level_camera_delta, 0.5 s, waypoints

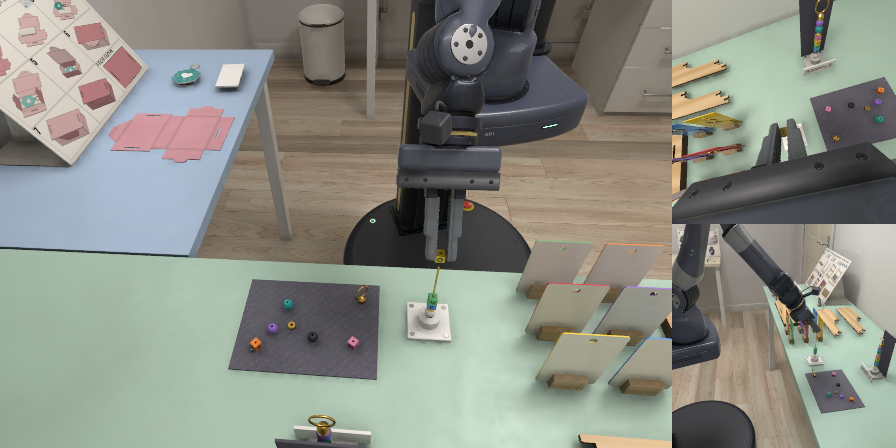R 107 409 343, -6 79 -61, -100 -1 9, 12. Camera 566, -3 72 69, 100 4 0

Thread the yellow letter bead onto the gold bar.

R501511496500501500497
